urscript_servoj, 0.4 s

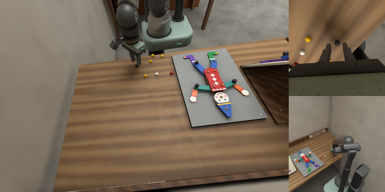R joints 43 8 16 130 -4 42 -153, 359 -164 38, 0 0 -100, -77 -63 0, 32. Torso joints 382. Camera 853 -127 517, -51 -3 -86, 10 99 -9
servoj([0.7426, 0.1432, 0.2857, 2.2721, -0.0640, 0.7299, -2.6702])
rq_move(181)
set_torso([0.382])

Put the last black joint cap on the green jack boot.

servoj([0.7335, 0.1885, 0.2778, 2.2943, -0.0862, 0.6659, -2.6411])
